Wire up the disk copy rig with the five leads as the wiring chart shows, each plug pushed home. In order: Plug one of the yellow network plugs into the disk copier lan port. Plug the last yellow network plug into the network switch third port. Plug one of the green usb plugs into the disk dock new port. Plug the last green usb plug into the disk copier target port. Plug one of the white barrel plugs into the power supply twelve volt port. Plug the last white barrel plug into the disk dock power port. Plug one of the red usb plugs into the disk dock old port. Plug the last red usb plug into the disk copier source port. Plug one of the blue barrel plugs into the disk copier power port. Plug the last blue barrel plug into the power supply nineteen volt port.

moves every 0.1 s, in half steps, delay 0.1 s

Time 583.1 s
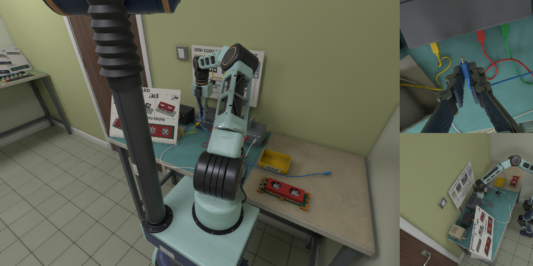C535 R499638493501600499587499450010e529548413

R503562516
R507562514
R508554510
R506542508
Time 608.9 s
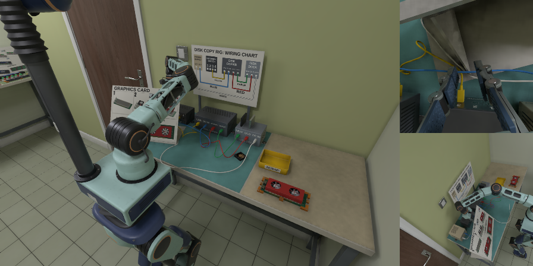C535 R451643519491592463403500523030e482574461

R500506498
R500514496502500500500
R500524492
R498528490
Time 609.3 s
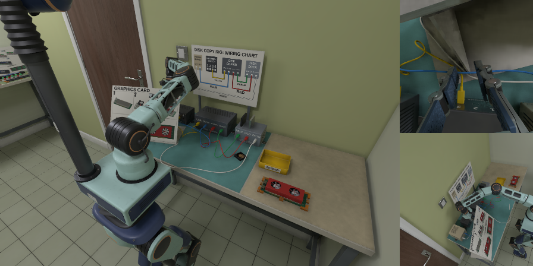C535 R451645518491593464403500523030e483575460

R498526490
R500518494
R500508496
hold
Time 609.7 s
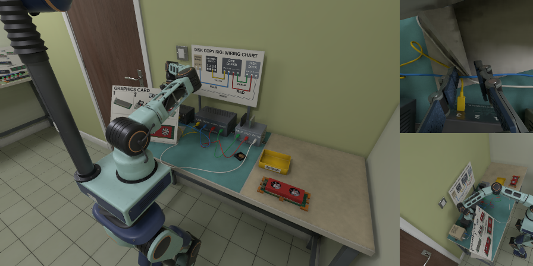C535 R451650517491593464403500524030e486576459

R500500500
R500500500500498500470
hold
hold
hold
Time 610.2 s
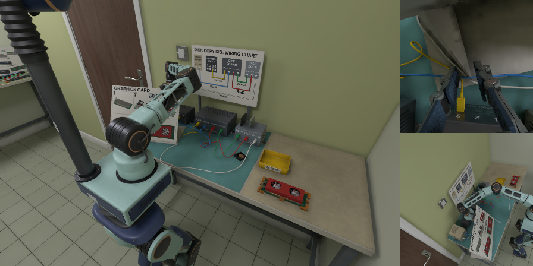C535 R450650516492593464403500523023e486576459

hold
hold
hold
hold
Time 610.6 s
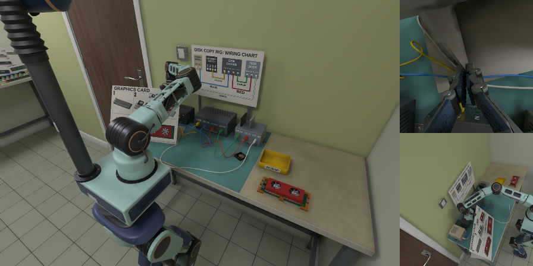C535 R450650516492593464403500522002e486576459

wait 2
R502500500
R506500498502502500500
R512500495502504500500
R516500493500504500500e519506487
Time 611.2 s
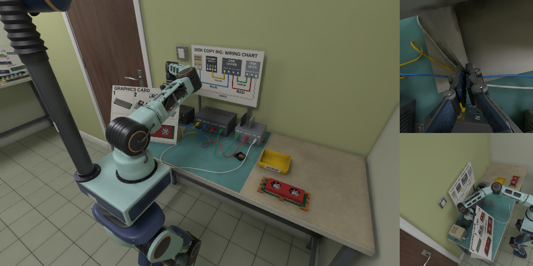C535 R451650516491593464403500523002e486576459

R518500491500506500500e519504489
R521500489500506500500
R521500487500506500500
R521500489500506500500
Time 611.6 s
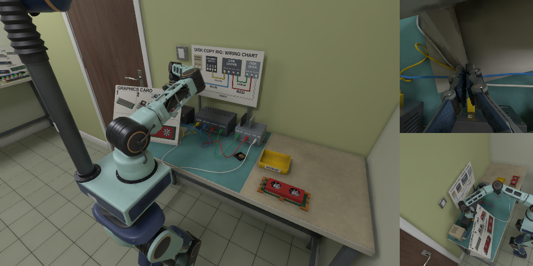C535 R455650514490593464404500527002e490576456

R521500489500506500500
R523500489500506500500
R523500489500506500500
R521500489500506498500
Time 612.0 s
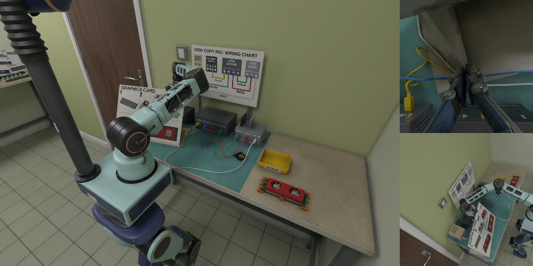C535 R459650512488593465405499531002e494575453

R521500487500506498500
R521500489500506500500
R521502489500506500500
R516502491500504500500
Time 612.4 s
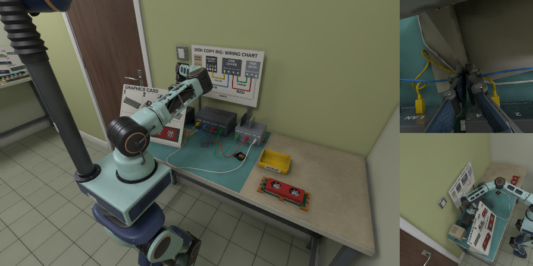C535 R463650509486593466407499536002e497574450

R512502495500504500500
R508502496
hold
hold
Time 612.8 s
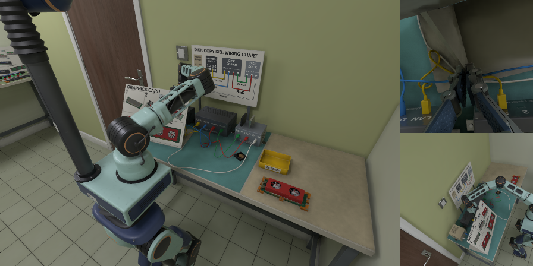C535 R465650508485593466407499538002e499574448

hold
R502502498500500500524
hold
R500500500
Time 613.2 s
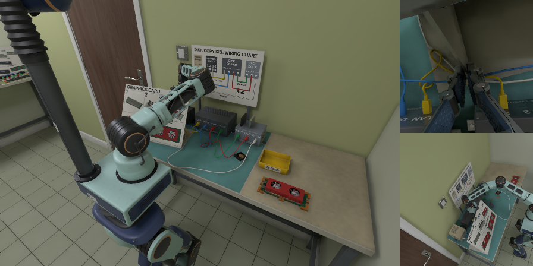C535 R466650508485593466407499538012e500574447

hold
hold
hold
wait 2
R502490504e498502504
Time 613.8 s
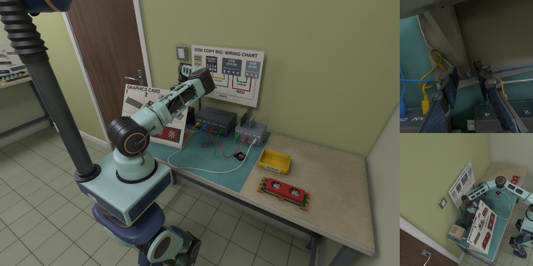C535 R466650508485593466407499538030e500574447

R506470510e494496506
R507454516e488488507
R507448518
R505450518
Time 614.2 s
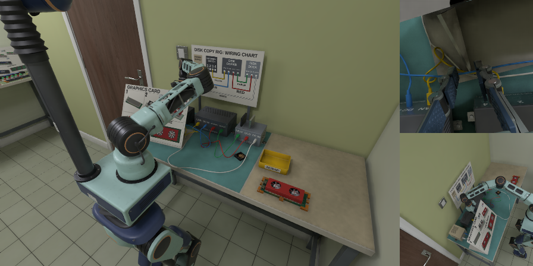C535 R467643510485593466407499538030e498573448

R507450518
R507458514
R506468510
R512472503
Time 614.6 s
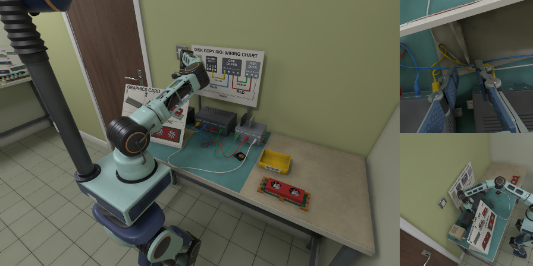C535 R468633514485593466407499538030e494569451

R522466495e494474494
R537456486498500498520e499466484
R551448480
R563448473500500500500
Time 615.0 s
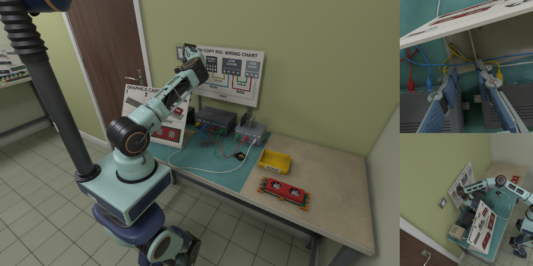C535 R474624512486593466407500538035e493564449

R572452463
R570458461
R560468467
R545478476
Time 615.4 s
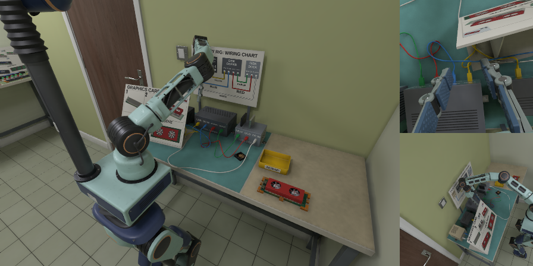C535 R489615505486593466407499538050e498558442

R531486483
R518492491
R506496496
hold
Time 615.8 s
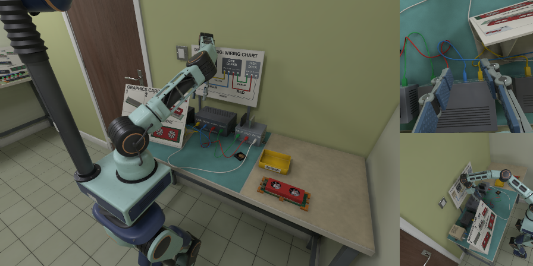C535 R495612502486593466407499538050e500556438

hold
hold
hold
hold
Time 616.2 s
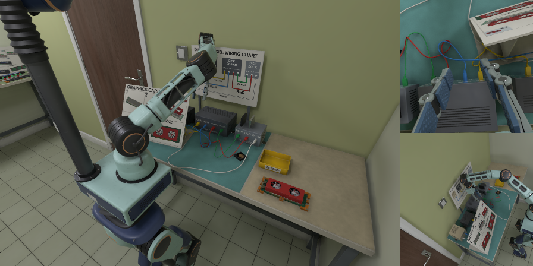C535 R495612502486593466407500538050e500556438

hold
hold
hold
hold
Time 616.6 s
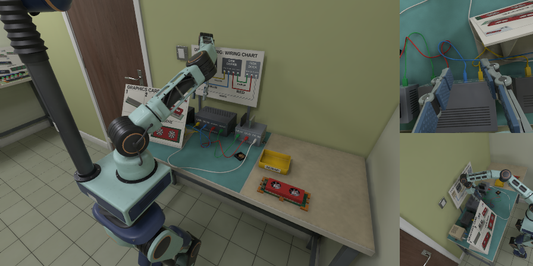C535 R495612502486593466407500538050e500556438

done
